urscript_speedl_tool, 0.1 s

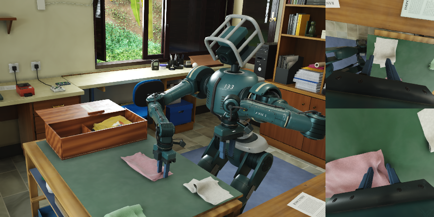R 24 736 1281, -4 100 3, 57 5 -82, 37. L 270 572 1150, 0 100 0, -86 1 -51, 34. Base. Camera 764, 1 32 95, 100 -3 0

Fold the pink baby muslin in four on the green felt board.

speedl(in_tool([0.001, -0.004, 0.013, 0.00, 0.00, 0.00]), a=5) # right
rq_move(168) # right
speedl(in_tool([0.000, 0.000, 0.000, 0.00, 0.00, 0.00]), a=5) # left
rq_move(177) # left
set_base([0.000, 0.000, 0.00])
